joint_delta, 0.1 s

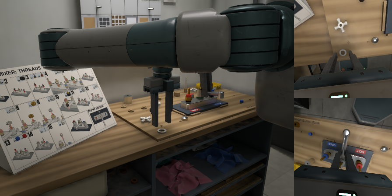R joints 91 31 -96 112 -94 96 75, 549 -163 89, 2 -20 -98, -9 97 -21, 17. L joints 85 40 -93 129 -98 87 -87, 457 154 54, 0 0 -100, 5 -100 0, 48. Torso joints 654. Base. Camera -225 639 398, 81 -50 -29, -53 -85 0

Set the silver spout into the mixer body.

R498500499499499500501483 B500500500
